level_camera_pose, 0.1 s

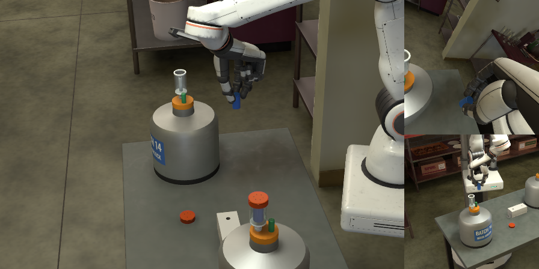R 55 873 1568, 3 100 0, 62 -2 79, 14, tips 21 47 177, 33 83 178, 9 82 178, -14 59 84, -31 58 76. Base. Camera 1946, -2 54 84, 100 4 0
R514718642503600500562498579014t500500500i500500500m500500500r500500500l500500500 B500500500

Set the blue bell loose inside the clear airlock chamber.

R504712648502600501560498580000t500505499i500498499m500497499r499500500l501500500
